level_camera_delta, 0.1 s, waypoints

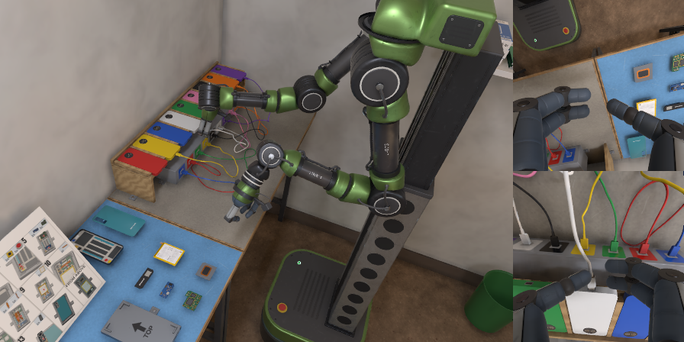R -114 933 1215, -16 98 10, -22 7 -97, 16, tips 0 -17 129, 12 16 130, -12 16 131. L 34 901 758, -8 100 2, -67 -3 -74, 18, tips 0 18 129, 12 -17 131, -12 -17 131. Base. Camera 1063, 6 68 73, 100 -9 0

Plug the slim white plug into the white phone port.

R497499499500503500499t500500500i500501501m500500500 L499500500500500500499t500500500i500501500m500500500 B500500500
